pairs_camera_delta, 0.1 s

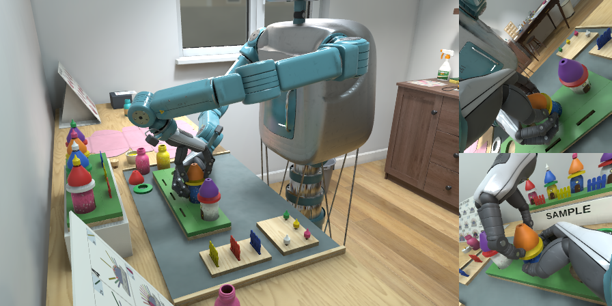R -92 101 977, 34 76 -56, -92 15 -35, 37, tips 16 19 124, 21 71 124, 5 72 125. L -92 59 956, 5 91 40, -94 18 -29, 38, tips 17 -21 124, 21 -73 125, 4 -75 126. Base. Camera 520, -1 -93 -37

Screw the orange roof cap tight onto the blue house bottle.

R: position x=+1 y=+2 z=+0 rotation rx=+0.0 ry=-0.8 rz=-0.1 grip=-15 thumb thumb_x=-2 thumb_y=+33 thumb_z=-10 index index_x=-1 index_y=-18 index_z=-5 middle middle_x=+0 middle_y=-9 middle_z=-2 | L: position x=+0 y=+1 z=+1 rotation rx=-0.2 ry=+1.0 rz=+0.2 grip=-15 thumb thumb_x=-10 thumb_y=-29 thumb_z=-10 index index_x=+0 index_y=+21 index_z=-5 middle middle_x=+1 middle_y=+12 middle_z=-3
